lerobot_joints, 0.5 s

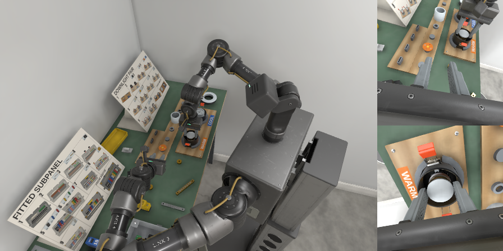R joints 106 15 -111 117 -68 7 84, 444 -109 56, 0 0 -100, 96 28 0, 47. L joints 83 63 -84 136 -35 -5 -90, 449 145 160, 30 -78 -54, -93 -36 0, 30. Torso joints 707. Base. Camera 5 557 1024, 37 -55 -75, -84 -54 -2
{"right_j1.pos": 106.4, "right_j2.pos": 14.9, "right_j3.pos": -111.5, "right_j4.pos": 116.5, "right_j5.pos": -67.7, "right_j6.pos": 6.6, "right_j7.pos": 83.9, "right_grip.pos": 43, "left_j1.pos": 82.6, "left_j2.pos": 62.8, "left_j3.pos": -83.6, "left_j4.pos": 135.6, "left_j5.pos": -35.2, "left_j6.pos": -4.6, "left_j7.pos": -90.0, "left_grip.pos": 27, "t1.pos": 707.1, "forward.pos": 0.0, "left.pos": 0.0, "turn_left.pos": 0.0}

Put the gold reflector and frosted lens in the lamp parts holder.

{"right_j1.pos": 106.2, "right_j2.pos": 14.8, "right_j3.pos": -111.6, "right_j4.pos": 116.3, "right_j5.pos": -67.7, "right_j6.pos": 6.4, "right_j7.pos": 83.8, "right_grip.pos": 7, "left_j1.pos": 82.6, "left_j2.pos": 62.7, "left_j3.pos": -83.6, "left_j4.pos": 135.6, "left_j5.pos": -35.2, "left_j6.pos": -4.6, "left_j7.pos": -90.0, "left_grip.pos": 27, "t1.pos": 707.1, "forward.pos": 0.0, "left.pos": 0.0, "turn_left.pos": 0.0}
